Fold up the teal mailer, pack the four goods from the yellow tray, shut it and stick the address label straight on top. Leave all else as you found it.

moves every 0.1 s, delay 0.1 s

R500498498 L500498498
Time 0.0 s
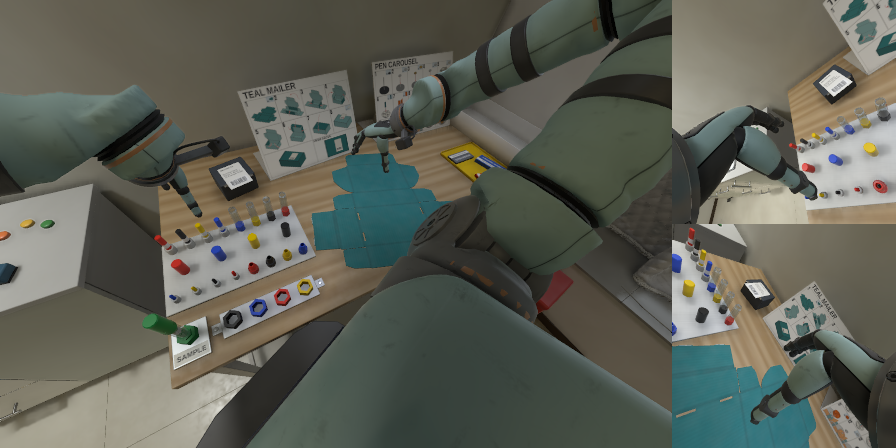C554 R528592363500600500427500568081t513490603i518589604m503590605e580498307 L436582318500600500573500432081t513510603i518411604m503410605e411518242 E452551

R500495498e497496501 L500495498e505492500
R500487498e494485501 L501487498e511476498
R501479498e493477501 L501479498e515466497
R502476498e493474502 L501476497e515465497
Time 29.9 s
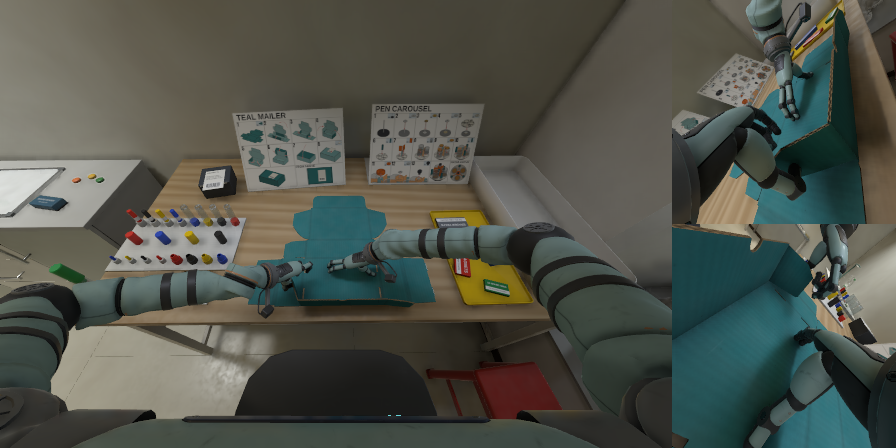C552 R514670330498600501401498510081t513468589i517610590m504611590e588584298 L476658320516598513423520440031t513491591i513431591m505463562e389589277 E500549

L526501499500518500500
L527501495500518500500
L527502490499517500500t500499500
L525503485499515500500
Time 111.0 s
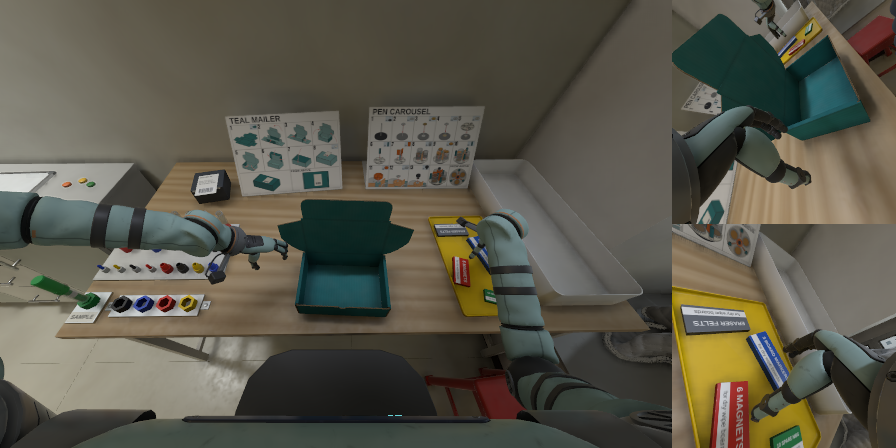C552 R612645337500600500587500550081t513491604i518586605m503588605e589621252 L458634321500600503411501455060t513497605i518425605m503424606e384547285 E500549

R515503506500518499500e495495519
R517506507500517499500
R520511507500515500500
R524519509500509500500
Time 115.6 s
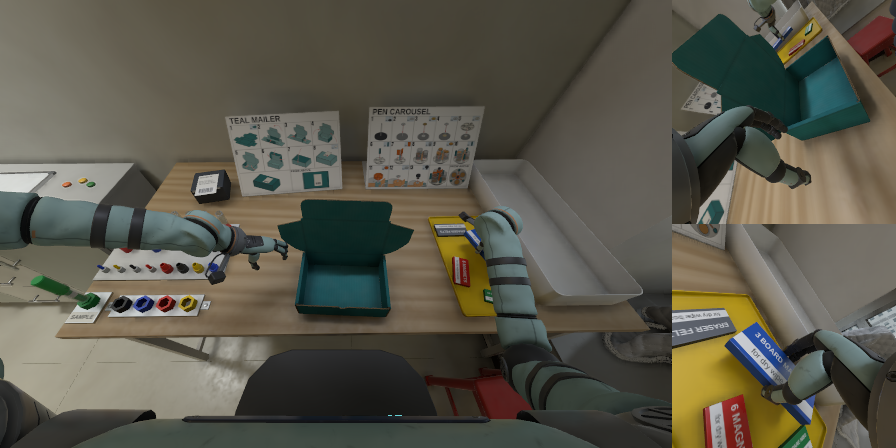C552 R614648338500600501592499540046t514513604i517573607m503571606e587621256 L458634321500600503411501455060t513497605i518425605m503424606e384547285 E500549

R458495482499482500500e494508477
R457496481499483501500e495506478
R456496481500483501500e494506479
R456496481500482501500e494505480
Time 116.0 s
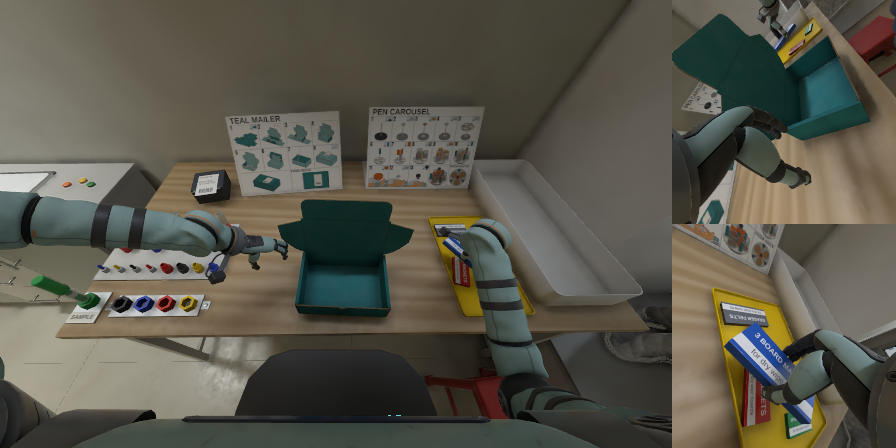C552 R596645331501600501578499563046t513513605i517573607m503571606e584625245 L458634321500600503411501455060t513497605i518425605m503424606e384547285 E500549

R456497481499482501500e495504482
R456496482499482500500e496503485
R456496483500482500500e496502487
R455497484500483501500e495502490
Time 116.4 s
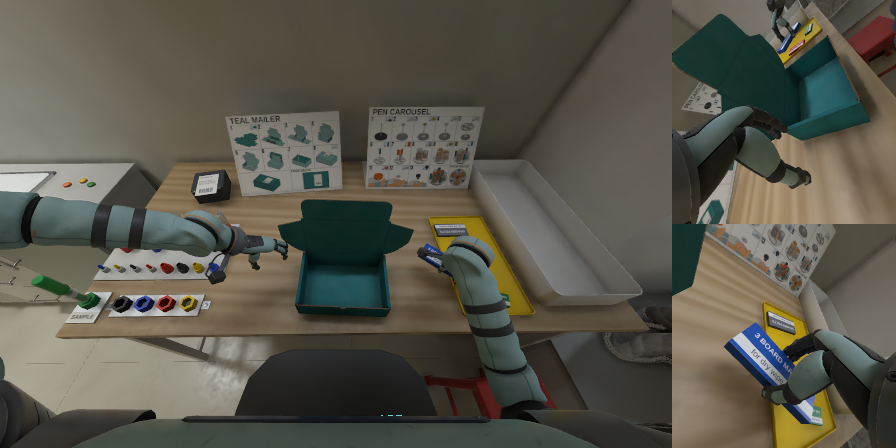C552 R576644323501600501558499581046t513513605i517573607m503571606e582627237 L458634321500600503411501455060t513497605i518425605m503424606e384547285 E500549

R454497486500484501500e491503495
R452497489499486501500e487503500
R451496492499488501500e483503505
R450496494500488501500e488502511
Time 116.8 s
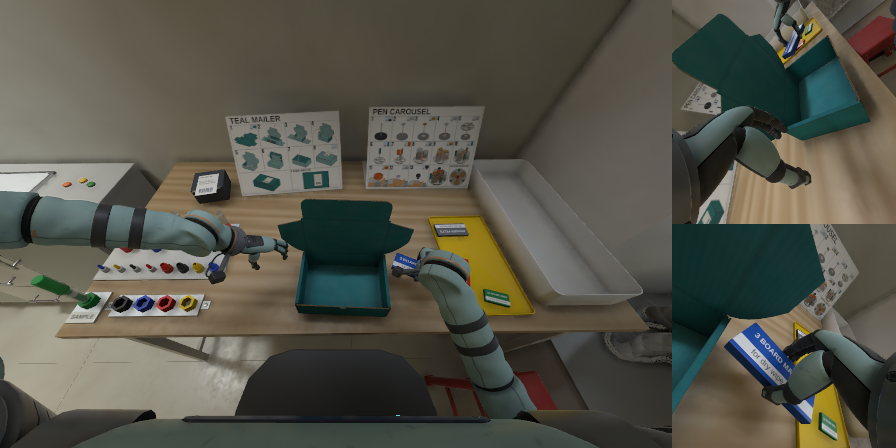C552 R555643318500600500537500593046t513513605i517573607m503571606e578628234 L458634321500600503411501455060t513497605i518425605m503424606e384547285 E500549

R450498495500488500500e492501517
R450498496500489500500e493499522
R450498497500489501500e492497525
R450500498500490501500e494495531
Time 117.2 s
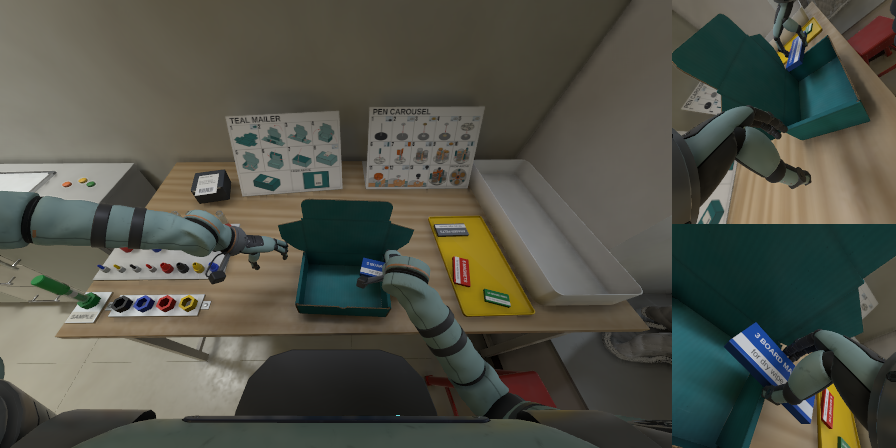C552 R533642316501600501521499598046t513513605i517573607m503571606e573628241 L459634321500600503411501455060t513497605i518425605m503424606e384547285 E500549

R450501499500490501500e494493537
R454504500499490501500e489493531
R471516500e495495516
R488529500e506497507
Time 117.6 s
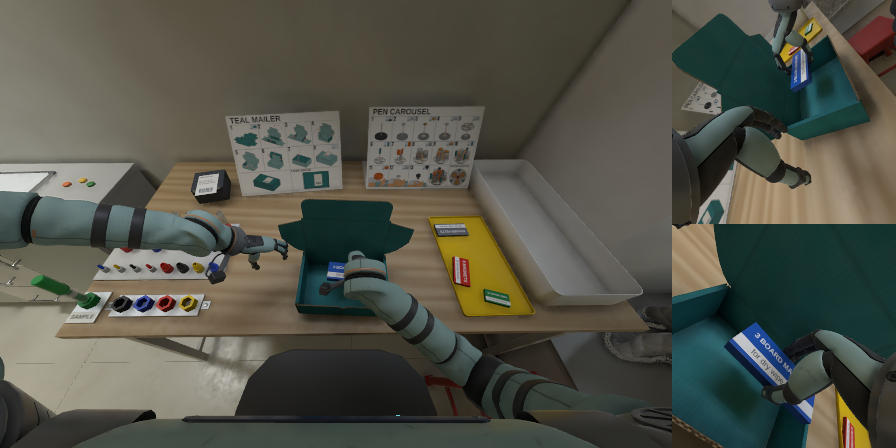C552 R511643316501600500505500600046t513513605i517573607m503571606e569626255 L459634321500600503411501455060t513497605i518425605m503424606e384547285 E500549

R496535499
R498535499
R499526500e503500497
R500517500
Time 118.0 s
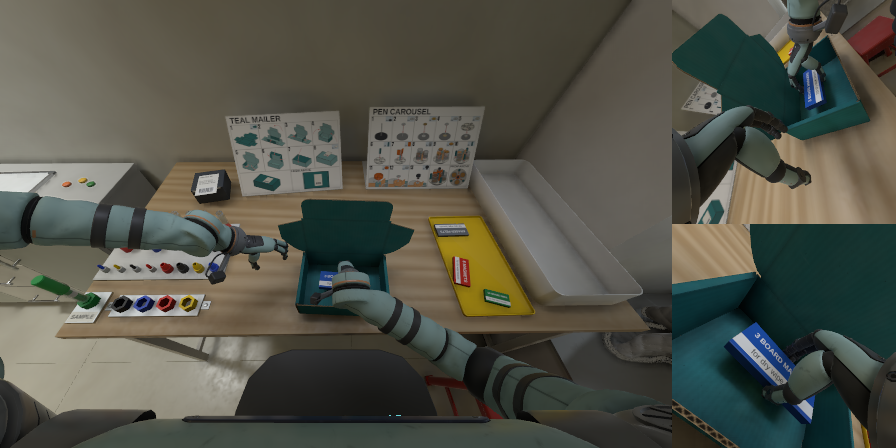C552 R507658316500600500504500600046t513513605i517573607m503571606e571625256 L459634321500600503411501455060t513497605i518425605m503424606e384547285 E500549

R501513499
R501511499
R501505499t498513498i500498500m501487497
hold
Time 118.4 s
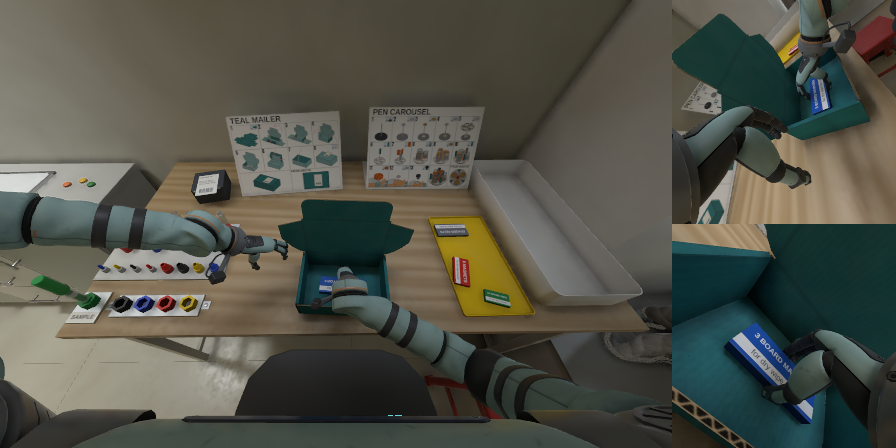C552 R507665316500600500504500600046t513513605i517573607m503571606e571625256 L459634321500600503411501455060t513497605i518425605m503424606e384548285 E500549

hold
hold
hold
Rt499507499i500499500m500493499
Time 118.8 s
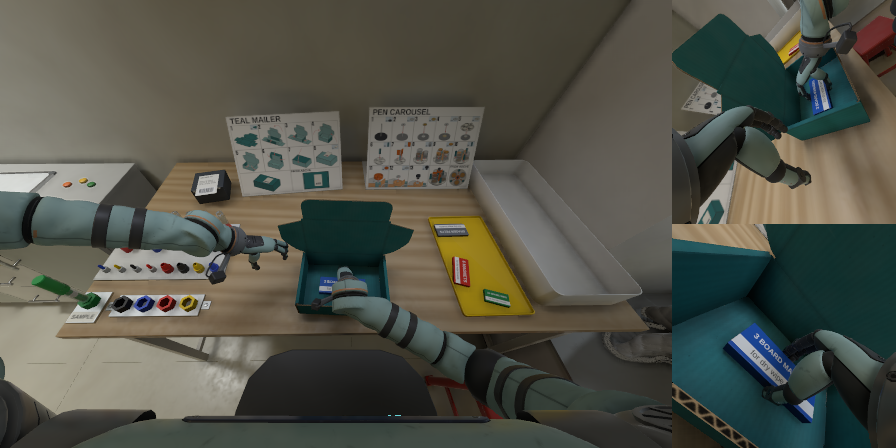C552 R507665316500600501504499600046t513513605i517573607m504570606e572625256 L459634321500600503411501455060t513497605i518425605m503424606e384548285 E500549

R501500499t501500500i500501500m500499500
R501499499t500499500m500501500
R501495499t500499500i500502500m500502500
R501478499t500499500i500503500m500502500
R501459500t500498500i500503500m500502500e494501500
R501452499t500487500i500508499m500509500
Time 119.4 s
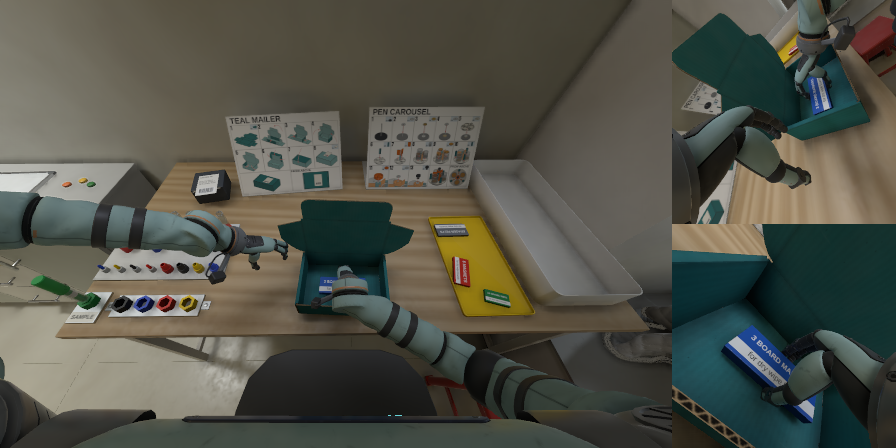C552 R507661316500600500504500600051t513511605i517575607m504573606e571625255 L459634321500600503411501455060t513497605i518425605m503424606e384547285 E500549

R505454499t500484500i500510498m500511499
R523470498i500509498
R543487498i500506498e532498491
R553495499m500501500e546495491
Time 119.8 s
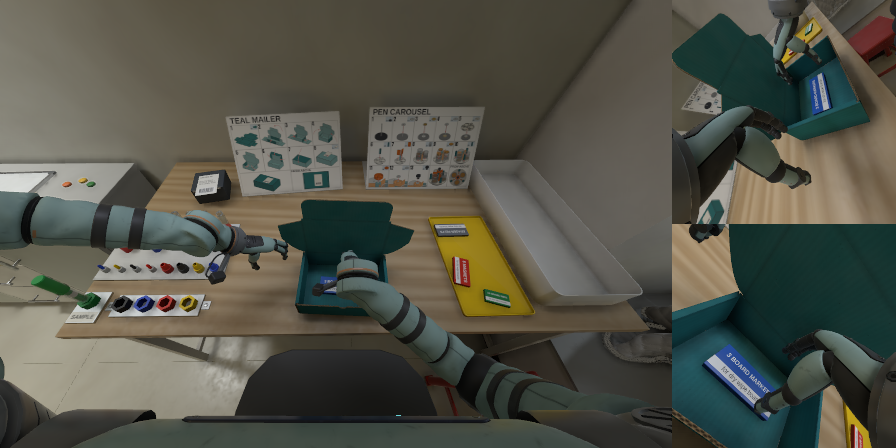C552 R509644316499600500504500600073t513498605i518584606m503582606e569626253 L459634321500600503411501455060t513497605i518425605m503424606e384547285 E500549

R555497500i500503499
R554498501i500502499
R552498501500499500500i500501500e547483488
R552500502i500498501e548478488
